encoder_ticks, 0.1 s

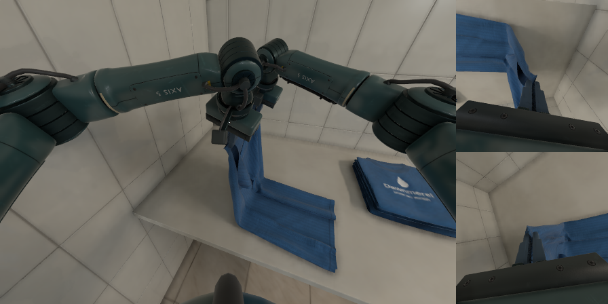R joints 101 15 -85 58 -104 79 74, 677 -99 1138, 49 3 -87, -44 -85 -28, 5. L joints 103 12 -82 95 -101 100 49, 482 -4 1133, 41 6 -91, 46 85 27, 3. Torso joints 421. Base. Head 0 36. Camera 117 0 1364, 81 0 -59, 0 -100 0
3194,2224,1080,2706,866,2948,2890,5,3224,2187,1111,3125,900,3182,2606,3,421,0,0,2048,2049,2458

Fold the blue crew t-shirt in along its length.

3195,2254,1080,2743,869,2961,2894,5,3224,2164,1116,3116,908,3186,2624,4,421,0,0,2048,2050,2458
